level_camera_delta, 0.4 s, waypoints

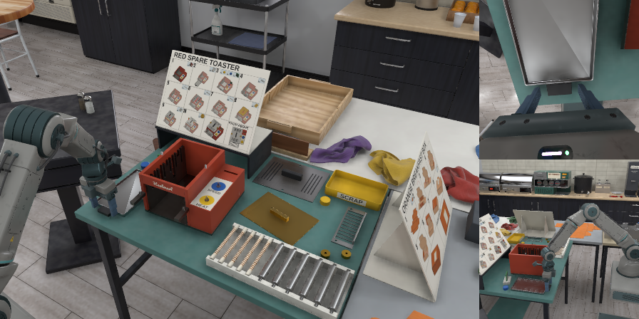R -446 888 976, 0 100 0, 87 0 -49, 75. Base. Camera 913, 0 58 82, 100 0 0

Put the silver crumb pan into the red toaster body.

R500511500500500500500 B500500500
